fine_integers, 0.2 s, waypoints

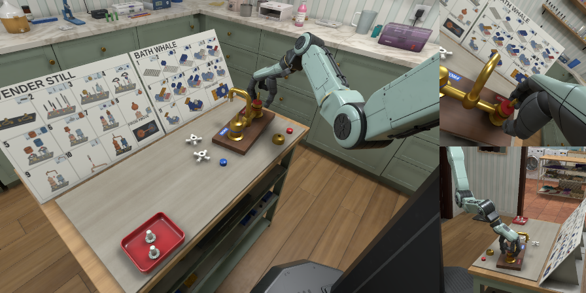R 100 -651 90, 1 0 -100, 57 -82 0, 38, tips 19 28 149, 31 87 150, 8 84 149, -13 48 80. Base. Camera 466 115 561, -20 -73 -65, -97 23 4
9953,-65114,9046,29987,9318,111,3850,1928,2768,14906,3112,8673,15039,810,8384,14942,-1344,4843,8003,0,0,0

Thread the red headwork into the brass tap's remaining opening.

11278,-64805,9101,29984,9301,50,3705,1936,2802,14880,3043,8289,14971,810,8451,14959,-1343,4841,8012,-11,0,-4
